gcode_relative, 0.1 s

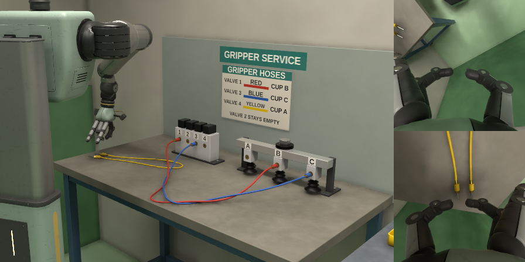R 526 64 77, -11 8 -99, -99 2 11, 21, tips 0 -21 129, 23 102 130, 0 19 131, -23 102 130. L 382 401 232, 9 -9 -99, -40 91 -12, 21, tips 0 20 129, 23 -101 130, 0 -19 131, -23 -103 129. Base. Camera -1258 -938 645, 92 30 -25, 31 -95 0

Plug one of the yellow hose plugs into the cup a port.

T1 G91 G1 X-0.3 Y-2.3 Z-11.1 A0.0 B0.0 C0.0 S21.3
T2 G91 G1 X0.0 Y0.0 Z0.0 A0.0 B0.0 C0.0 S21.4
